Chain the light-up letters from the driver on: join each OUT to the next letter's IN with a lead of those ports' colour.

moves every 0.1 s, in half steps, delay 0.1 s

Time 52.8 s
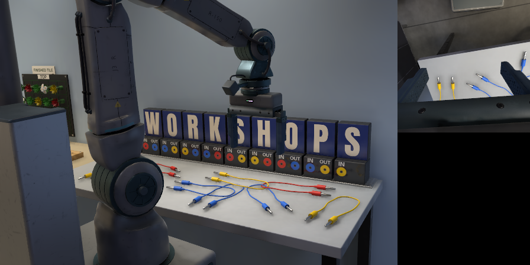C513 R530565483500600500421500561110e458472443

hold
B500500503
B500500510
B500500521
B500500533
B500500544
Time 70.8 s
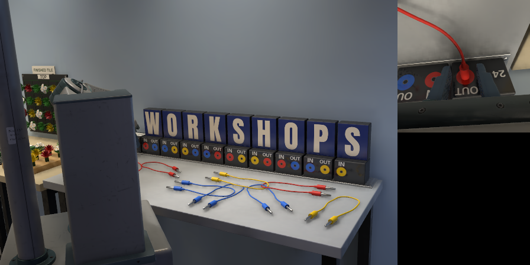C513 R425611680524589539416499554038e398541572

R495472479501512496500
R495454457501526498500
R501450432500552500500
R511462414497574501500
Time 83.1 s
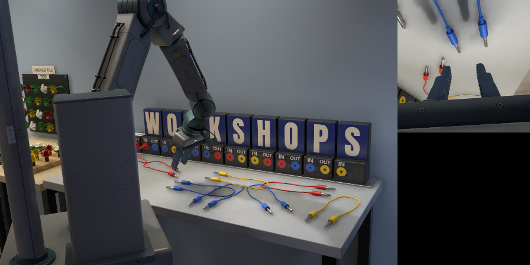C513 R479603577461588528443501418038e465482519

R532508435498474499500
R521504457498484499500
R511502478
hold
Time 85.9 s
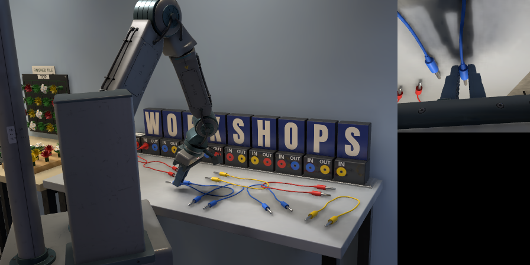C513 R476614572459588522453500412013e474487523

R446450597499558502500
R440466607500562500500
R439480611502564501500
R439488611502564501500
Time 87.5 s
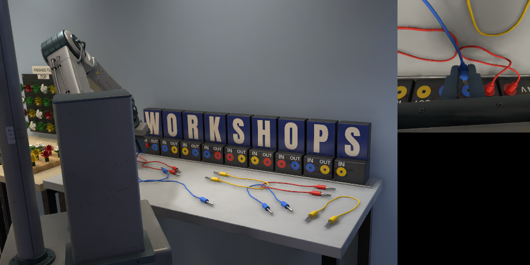C513 R439608650521588542411500545013e403506554

R509514542500516500500e487550532
R508510523502508501500
hold
hold
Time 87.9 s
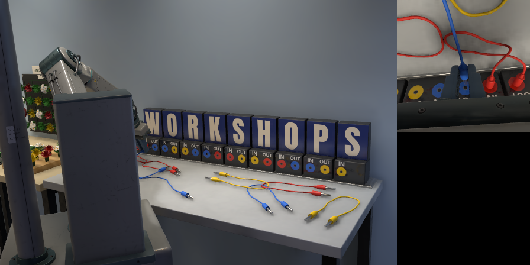C513 R440611658525588540416499554013e398518561

hold
hold
R507500505
R513498511498500499500
R515498517
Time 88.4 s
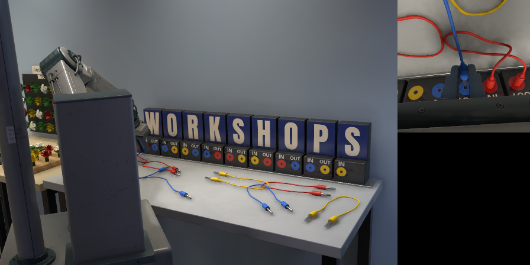C513 R440611658525588540416499554013e398518561

R516500519
R513500520
R515500521
R517498522501500498500
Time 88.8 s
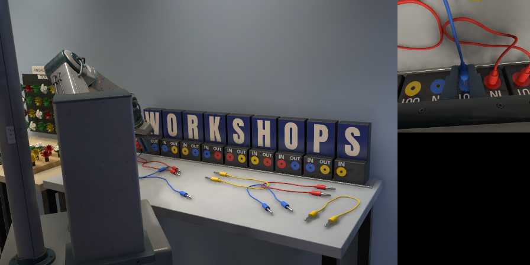C513 R443611661525589539416500554013e400520564

R514498519
R514498519
R515498521
R515496521
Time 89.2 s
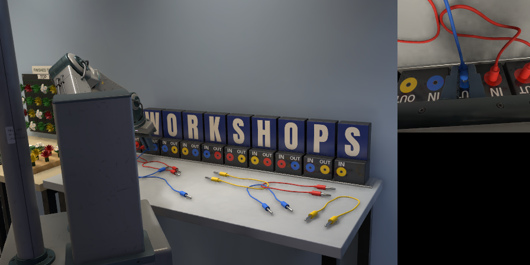C513 R444611664525589538416501554012e402523566

R518496524
R522496530
R523496529
R519496523
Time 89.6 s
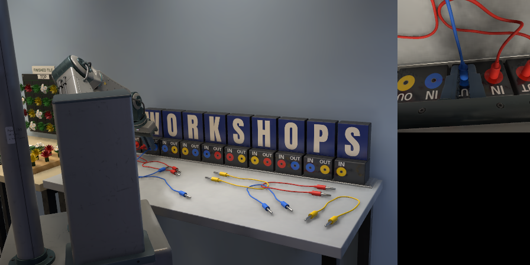C513 R446611666525589537416501554012e404525568

hold
hold
R508496507
R503496499
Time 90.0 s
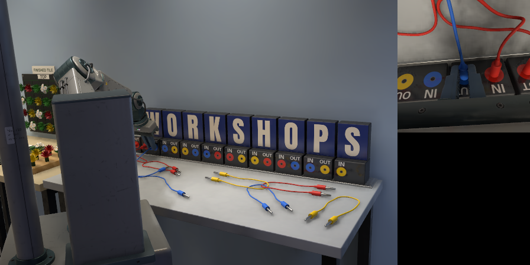C513 R446611667524590537416501554012e405525568

R501496496
hold
R501494496
hold
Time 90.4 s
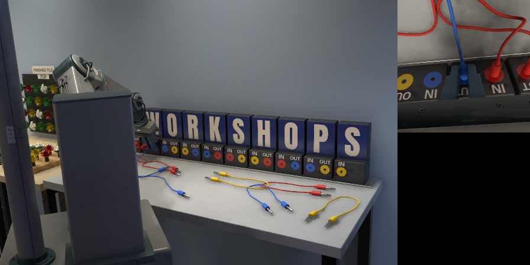C513 R446611667525589539416500553012e404524567

R501494496
R501498498500500500500 B500500500
hold
hold
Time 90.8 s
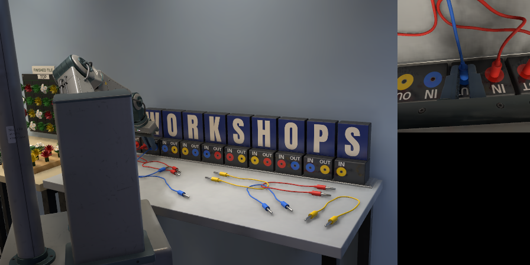C513 R446611667525589539416500554013e404524567

hold
R500500500500500500500
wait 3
R500500500500500500526
hold
hold
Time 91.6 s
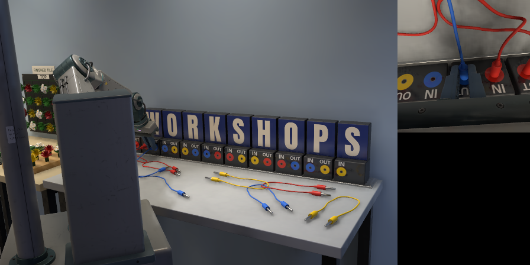C513 R446611667525589539415500553024e404524567

hold
R500496496
R496480483501502498500
R495464464501508498500
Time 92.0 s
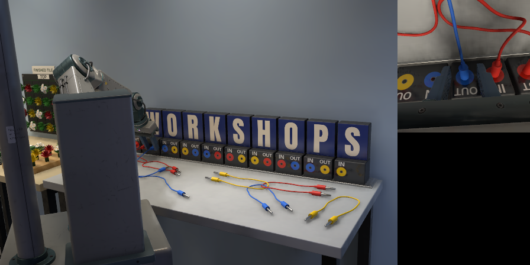C513 R446611666525589539415500553039e404524567

R499458431500524500500
R506466403499540502500
R513480387497552501500
R515492381497556501500
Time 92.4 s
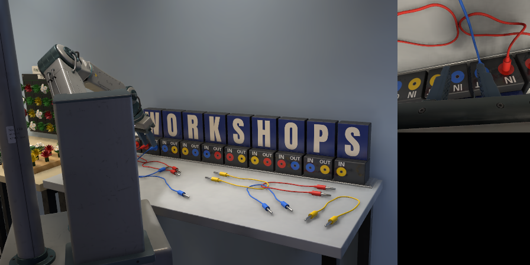C513 R446603652532589534427499569039e397516559

R519502381496556499500e434500454
R520506383498554499500e441506459
R517510397497546501500e452508468
R516508416497538501500e467506476
